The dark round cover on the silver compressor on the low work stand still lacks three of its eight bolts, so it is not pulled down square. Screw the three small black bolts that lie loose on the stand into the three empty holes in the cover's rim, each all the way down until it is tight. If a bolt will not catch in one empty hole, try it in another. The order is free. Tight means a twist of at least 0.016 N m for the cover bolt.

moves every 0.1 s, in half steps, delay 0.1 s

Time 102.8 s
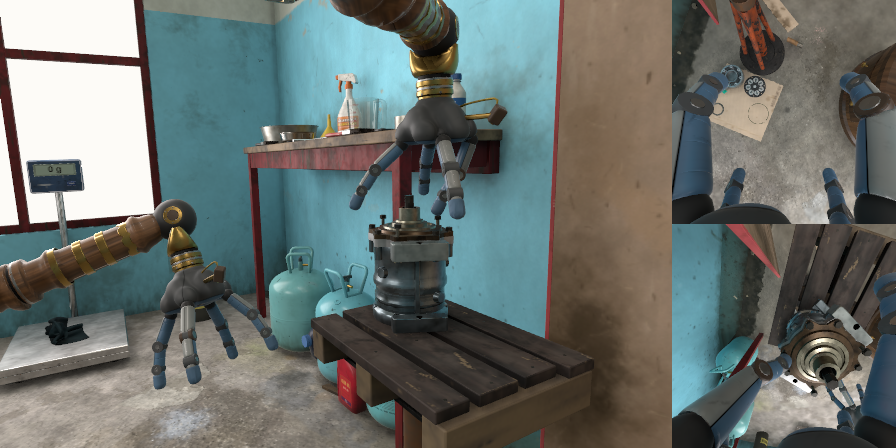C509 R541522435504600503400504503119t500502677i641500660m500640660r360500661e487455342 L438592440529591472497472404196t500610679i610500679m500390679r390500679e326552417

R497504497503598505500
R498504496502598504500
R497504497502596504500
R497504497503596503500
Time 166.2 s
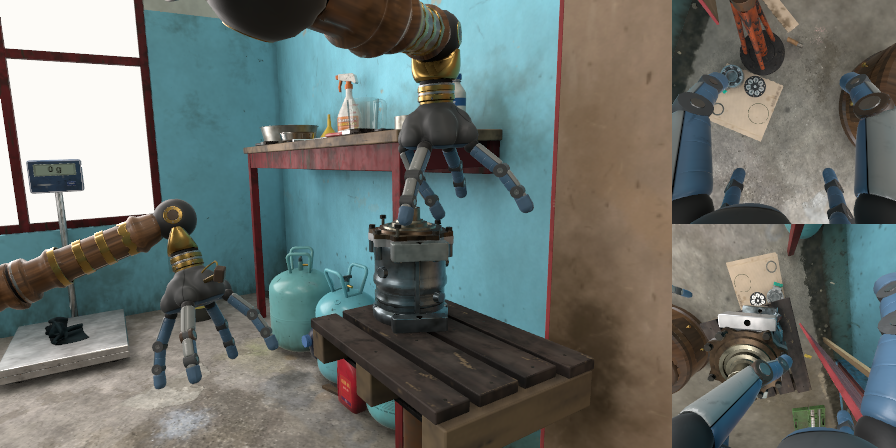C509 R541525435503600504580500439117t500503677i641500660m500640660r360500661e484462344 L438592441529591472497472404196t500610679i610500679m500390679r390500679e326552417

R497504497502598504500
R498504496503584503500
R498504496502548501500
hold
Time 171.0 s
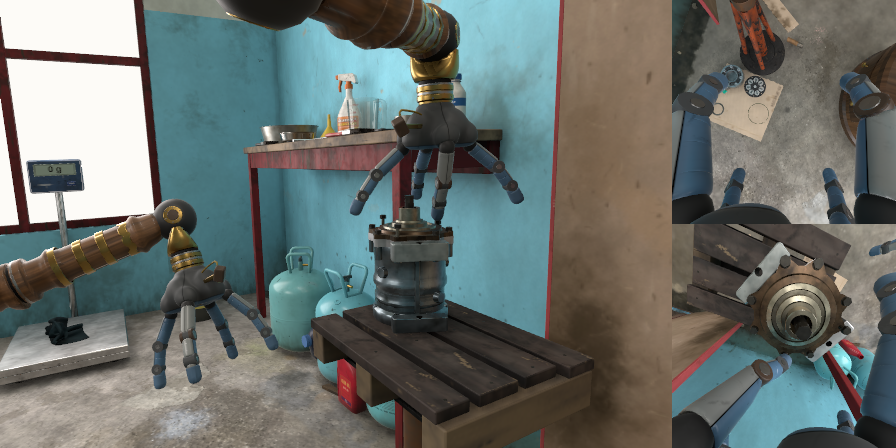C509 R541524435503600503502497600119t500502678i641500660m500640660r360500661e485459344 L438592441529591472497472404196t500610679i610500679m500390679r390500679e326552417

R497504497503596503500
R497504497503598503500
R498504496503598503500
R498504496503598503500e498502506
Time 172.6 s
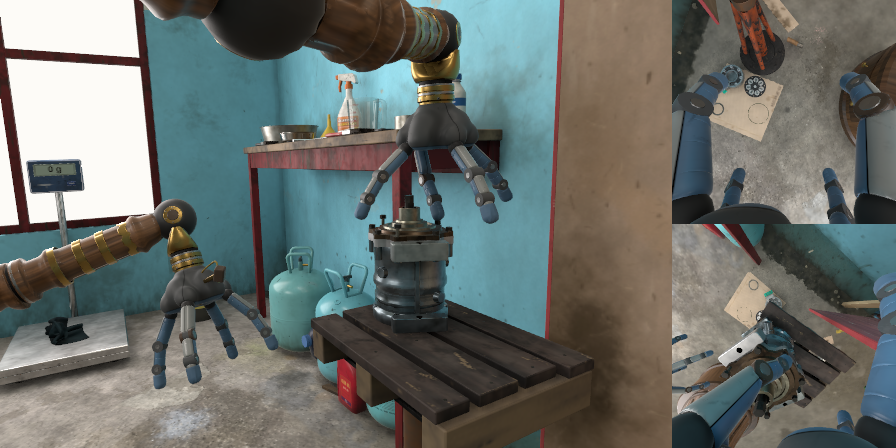C509 R541525435503600504527503404117t500503677i641500660m500640660r360500661e483465345 L438592441529591472497472404196t500610679i610500679m500390679r390500679e326552417

hold
hold
hold
R498496496
R498490496500494500500e503484503
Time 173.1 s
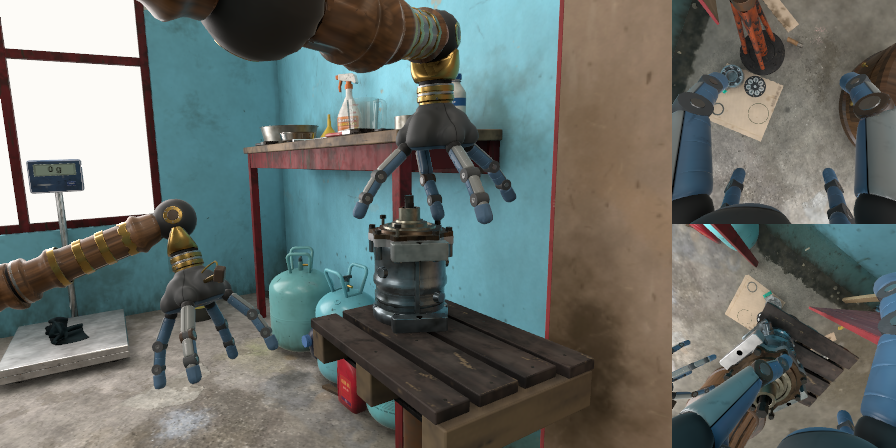C509 R541525435503600504525503403117t500503677i641500660m500640660r360500661e483465345 L438592441529591472497472404196t500610679i610500679m500390679r390500679e326552417

R497490497500460500500e504478501
R498492496498424499500e502480504
R498496496497408497500
R500498497497406497500
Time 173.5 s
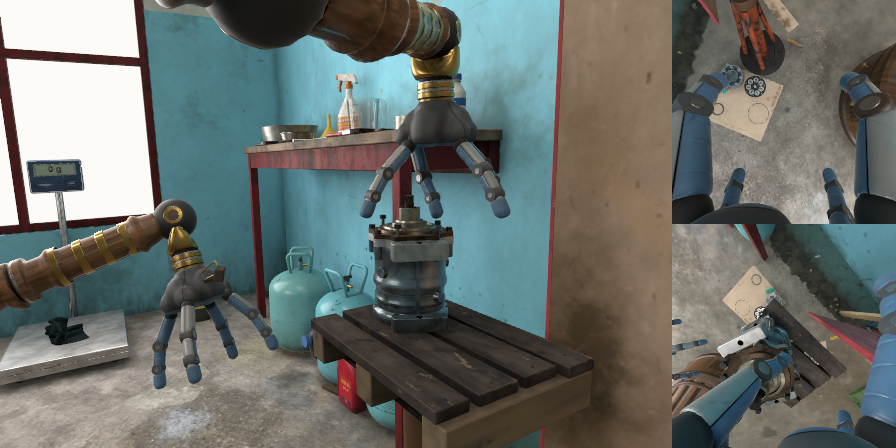C509 R541524435503600503552502415120t500500678i641500660m500640660r360500661e484463344 L438592441529591472497472404196t500610679i610500679m500390679r390500679e326551417

R498498499498404496500
R497498497500404497500
R498498496498406499500
R500496497497406497500
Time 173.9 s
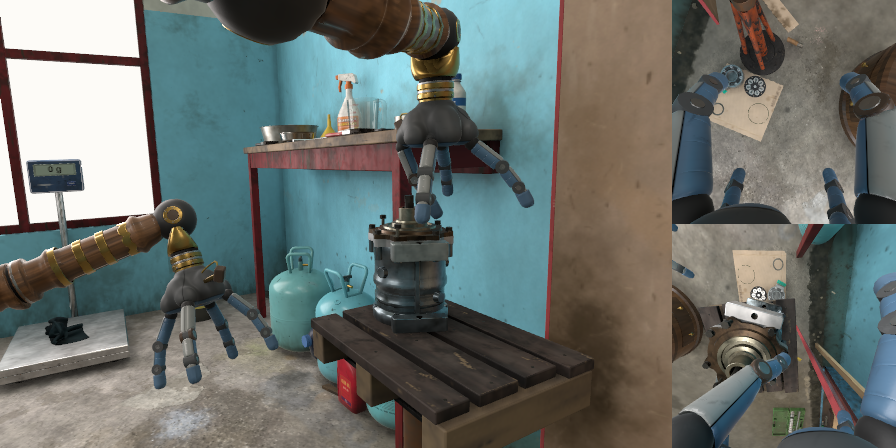C509 R541524435502600503596499472120t500500678i641500660m500640660r360500661e484462344 L438592441529591472497472404196t500610679i610500679m500390679r390500679e326552417

R498498499498406496500e498484512
R497498497498406496500
R500498494497404497500
R498498496497404497500
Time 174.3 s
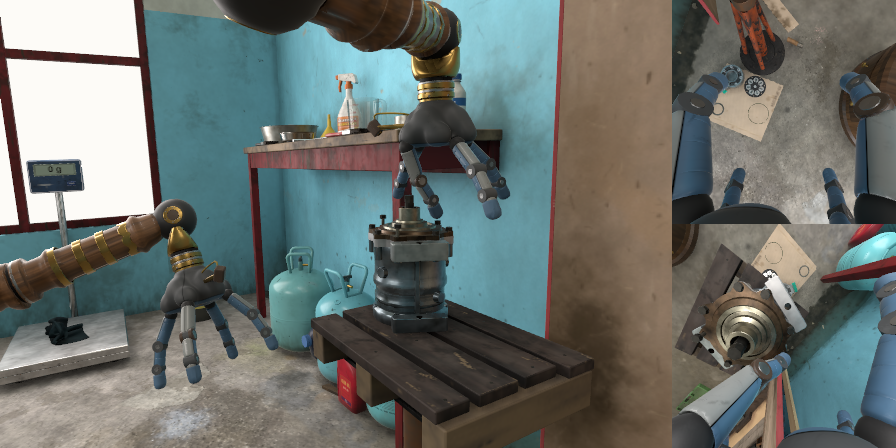C509 R541523436503600503590496543121t500500678i641500660m500640660r360500661e485460344 L438592441529591472497472404196t500610679i610500679m500390679r390500679e326552417

R497498497497406497500
R498498496498406496500
R498498496498406496500e502488504
R498498496497406497500
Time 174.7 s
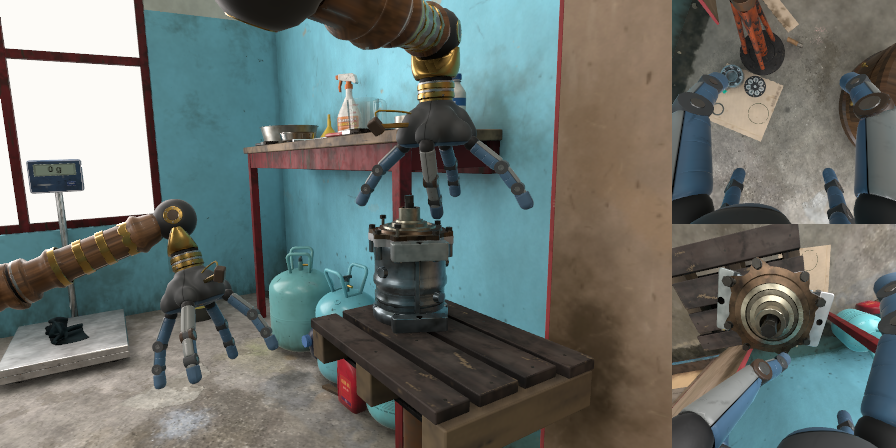C509 R541524435502600503538497593121t500500678i641500660m500640660r360500661e485459344 L438592441529591472497472404196t500610679i610500679m500390679r390500679e326552417

R500496497497406497500
R497498497497406497500
R498498496498404496500
R498498496498404496500
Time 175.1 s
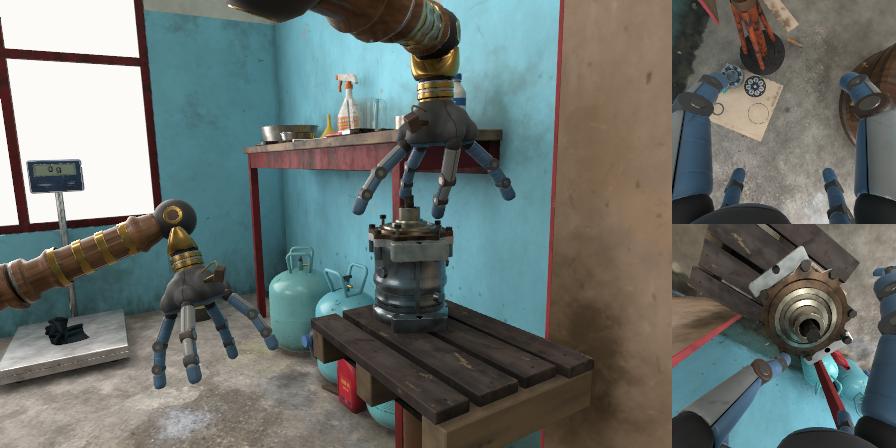C509 R541524435503600502467499594121t500500678i641500660m500640660r360500661e485458344 L438592441529591472497472404196t500610679i610500679m500390679r390500679e326552417

R500498497498406496500
R498498499497406497500e494490508
R497498497497406497500
R497496497498406496500
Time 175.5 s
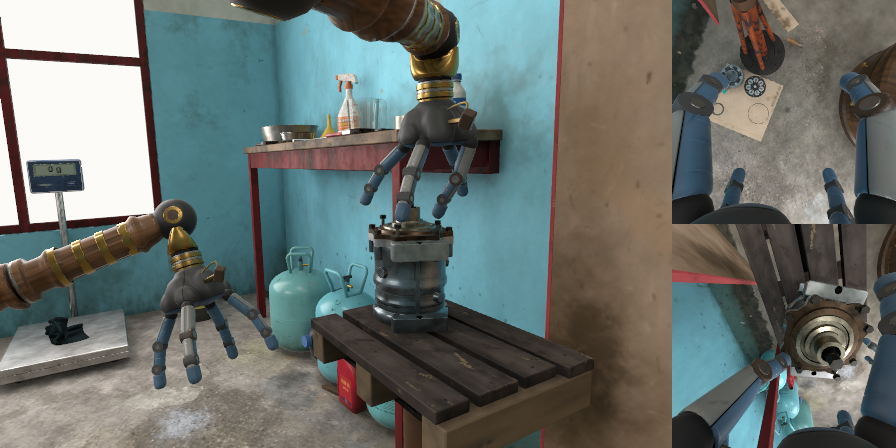C509 R541524435503600503412502547121t500500678i641500660m500640660r360500661e486457343 L438592441529591472497472404196t500610679i610500679m500390679r390500679e326552417

R500498497498406496500
R500498497497406497500e495490506
R498502499498430499500
R498508496500470500500
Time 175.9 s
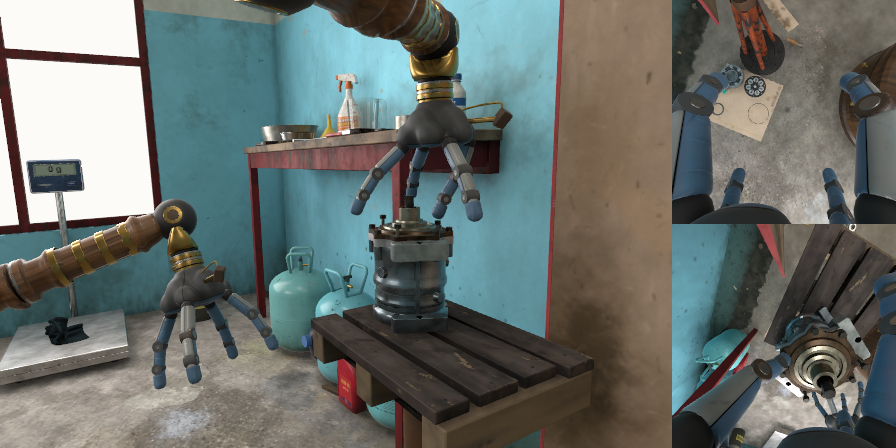C509 R541524435503600503403504477121t500500678i641500660m500640660r360500661e486456342 L438592441529592472497472404196t500610679i610500679m500390679r390500679e326552417

R498510496502520501500e495500503
R498506496502566501500
R498504496503590503500
R497504497503598503500
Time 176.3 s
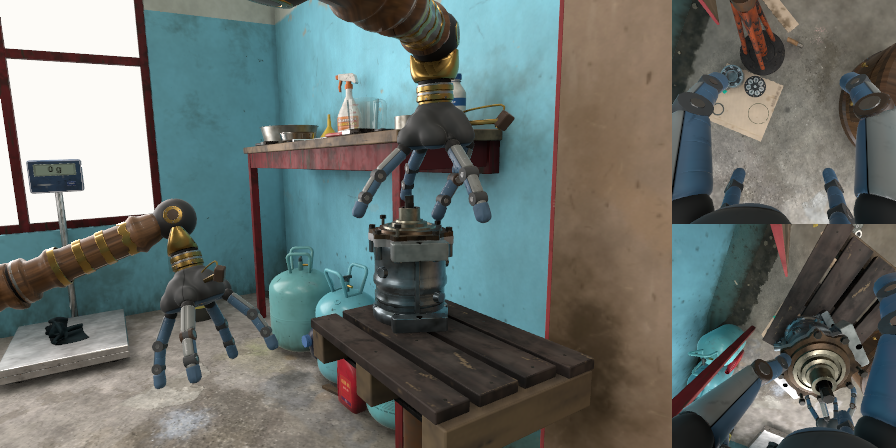C509 R541525435504600503401504485119t500501678i641500660m500640660r360500661e486456342 L438592441529591472497472404196t500610679i610500679m500390679r390500679e326551417

R498504496503598503500
R497504497502598504500
R497504497503598505500e490502512
R497504497503598503500
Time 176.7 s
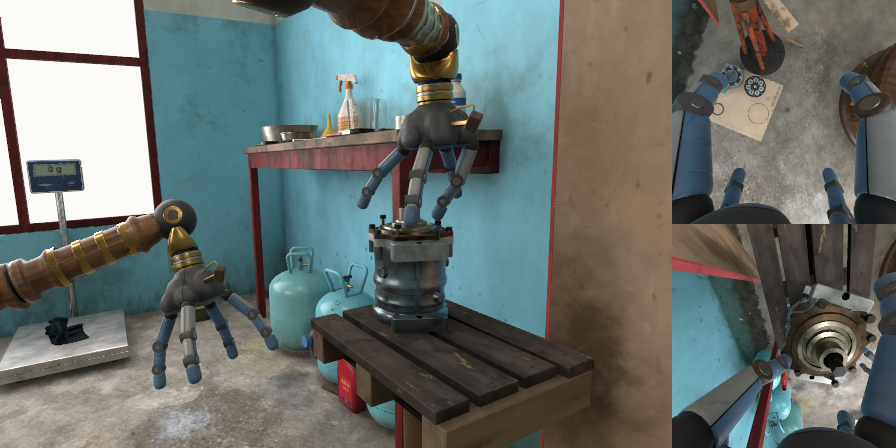C509 R541525435503600503417501555119t500502678i641500660m500640660r360500661e485457343 L438592441529591472497472404196t500610679i610500679m500390679r390500679e326552417

R500504494503596503500
R498504496503596503500
R498504496502598504500e489500509
R497504497502598504500
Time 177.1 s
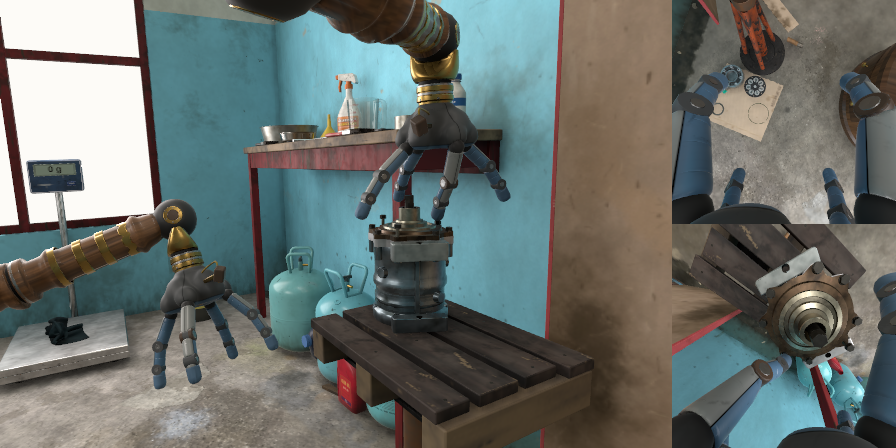C509 R541525435503600503475498597118t500502677i641500660m500640660r360500661e485458343 L438592441529591472497472404196t500610679i610500679m500390679r390500679e326552417

R497504497503598503500
R498504496505596504500
R498504496505596504500
R498504496503598503500e496500507
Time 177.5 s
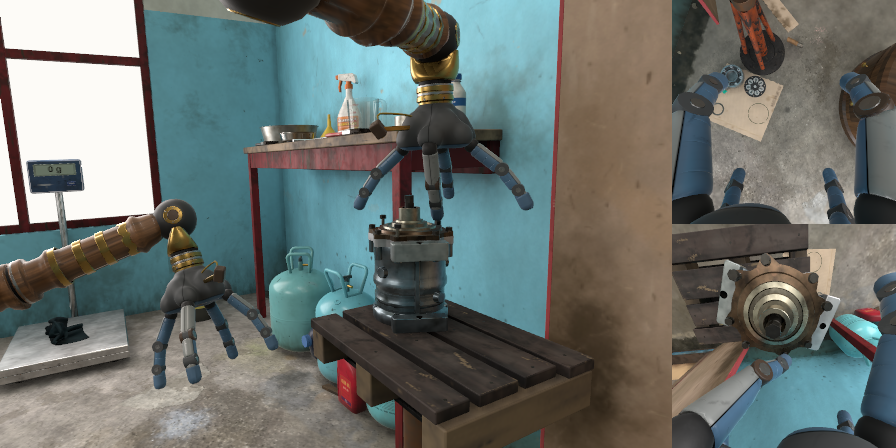C509 R541525435503600503546496589118t500502677i641500660m500640660r360500661e485459344 L438592441529591472497472404196t500610679i610500679m500390679r390500679e326552417

R498504496502598504500
R498504496503596503500
R498504496503596503500
R498502496505598504500
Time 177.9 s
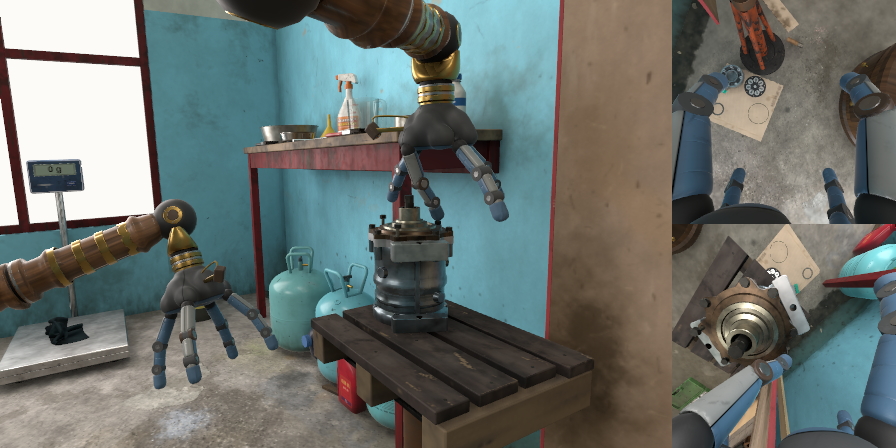C509 R541525436503600503594497535118t500503677i641500660m500640660r360500661e485459344 L438592441529591472497472404196t500610679i610500679m500390679r390500679e326552417

R498502496505598504500
R498502496502598504500e492500506
R498502496502596504500
R498502496503596503500
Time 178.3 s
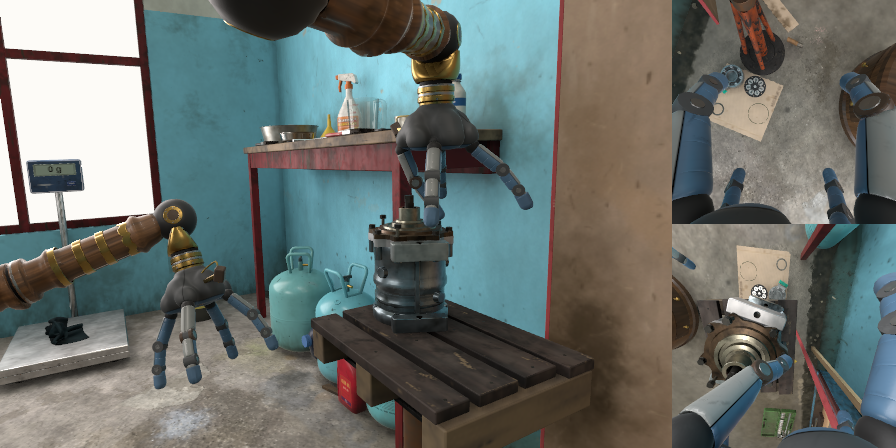C509 R541525436502600503593499463117t500503677i641500660m500640660r360500661e484461344 L438592441529591472497472404196t500610679i610500679m500390679r390500679e326552417

R497504495503596503500
R498504496503598503500
R497504497503586503500e495504506
R497504497502548501500
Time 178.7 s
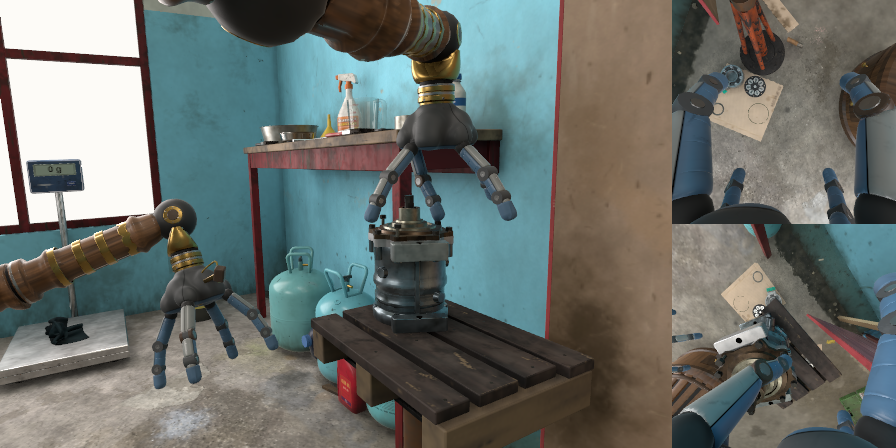C509 R541525435503600503544502410118t500503677i641500660m500640660r360500661e484463344 L438592441529591472497472404196t500610679i610500679m500390679r390500679e326552417

hold
hold
R497496497
R497490497500494500500
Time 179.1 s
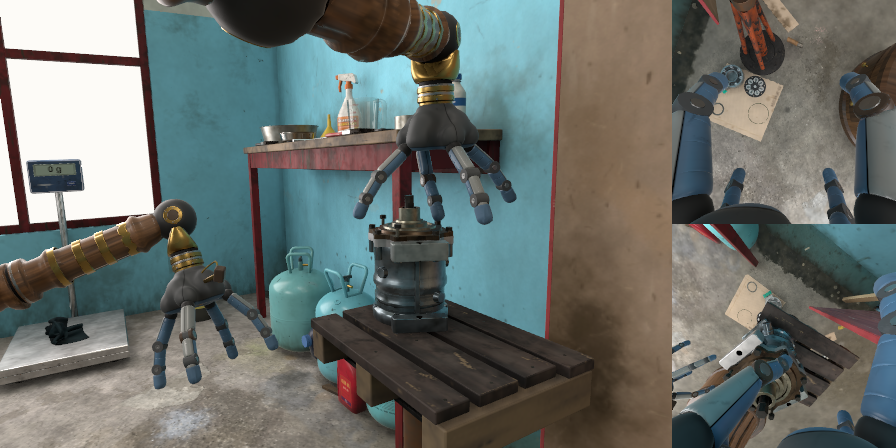C509 R541525435503600503524503403117t500503677i641500660m500640660r360500661e484463344 L438592441529591472497472404196t500610679i610500679m500390679r390500679e326552417

R497490497500460500500e500484503
R498492496498424499500e500480503
R501494496498408496500
R498498496497404497500
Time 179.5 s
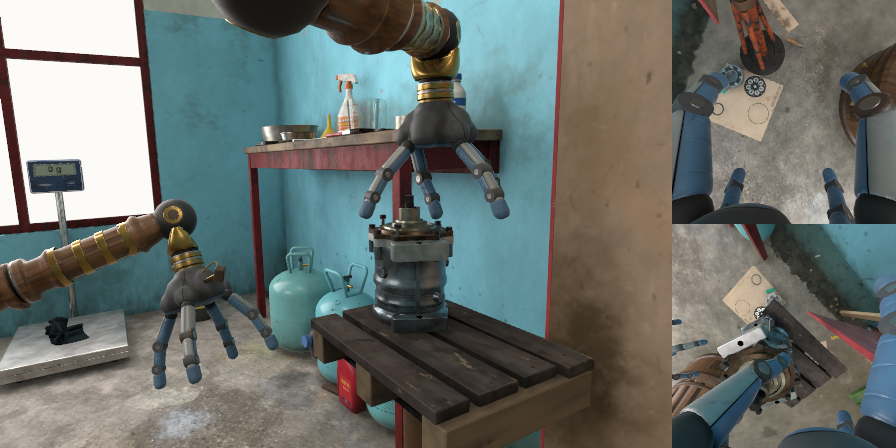C509 R541524435503600503552502415120t500500678i641500660m500640660r360500661e485460343 L438592441529591472497472404196t500610679i610500679m500390679r390500679e326552417

R498500496497404497500
R498498499497406497500
R500498497497406497500
R497496497500404497500e502488504
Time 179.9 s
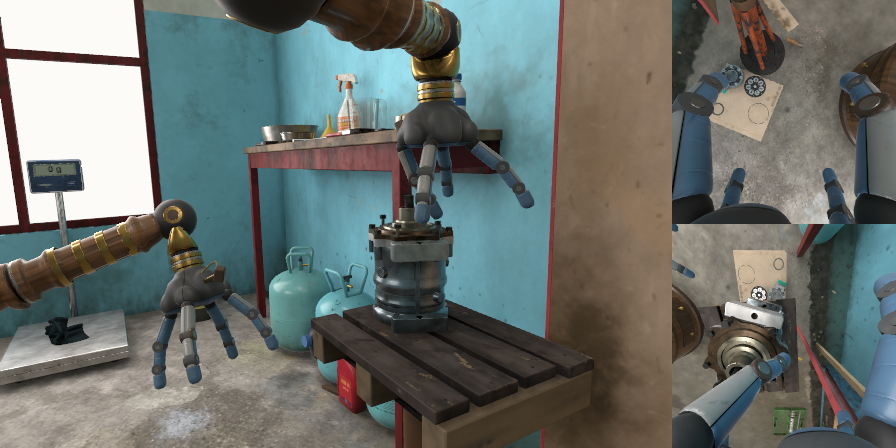C509 R541524435502600503593499463120t500500678i641500660m500640660r360500661e485460344 L438592441529591472497472404196t500610679i610500679m500390679r390500679e326552417

R498496496500404497500
R501496496497406497500
R497500497497406497500
R497500497497406497500
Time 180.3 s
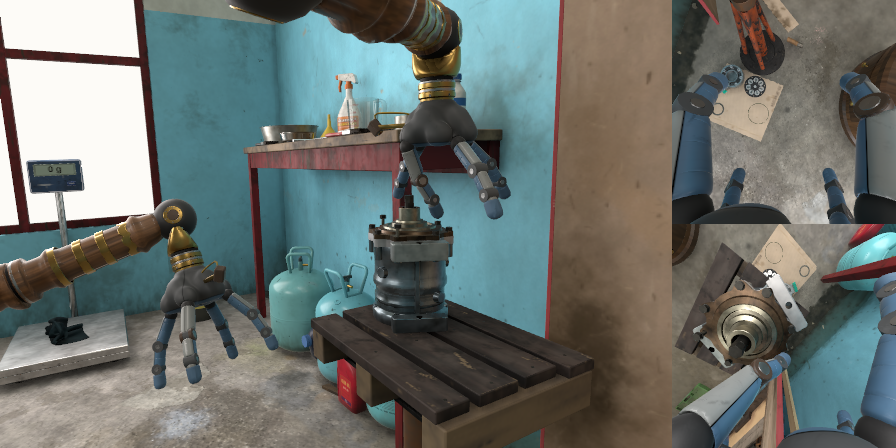C509 R541524435502600503590497543121t500500678i641500660m500640660r360500661e485458344 L438592440529592472497472404196t500610679i610500679m500390679r390500679e326552417

R498498496498406496500
R497496497498406496500
R498498496497404497500e495486506
R498498496497404497500
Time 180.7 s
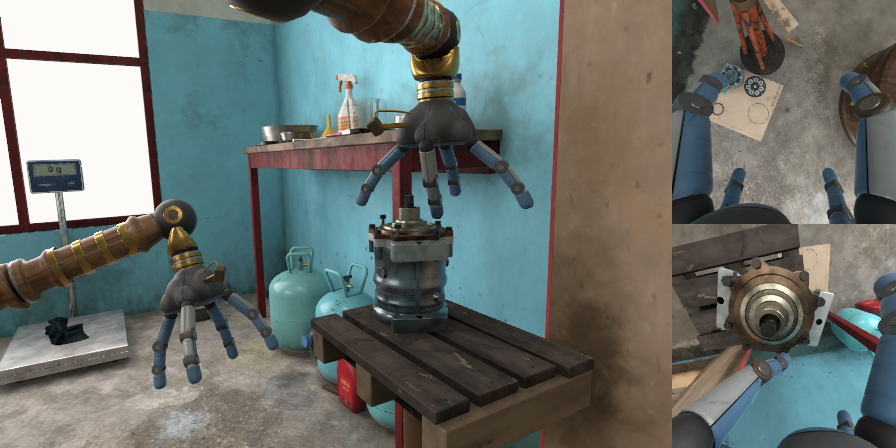C509 R541524435503600503538496592121t500500678i641500660m500640660r360500661e485458343 L438592441529591472497472404196t500610679i610500679m500390679r390500679e326552417

R500496497498406496500
R498498499498406496500
R498498499497406497500
R497498497497406497500
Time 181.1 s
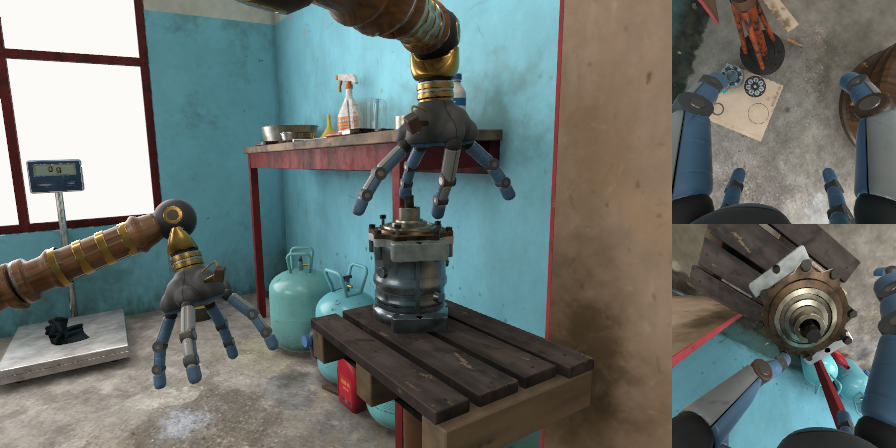C509 R541524435503600503466498594121t500500678i641500660m500640660r360500661e486456343 L438592441529591472497472404196t500610679i610500679m500390679r390500679e326552417

R498498496498406496500
R500498494498406496500e502492501
R498498496498404496500
R498496499498404496500
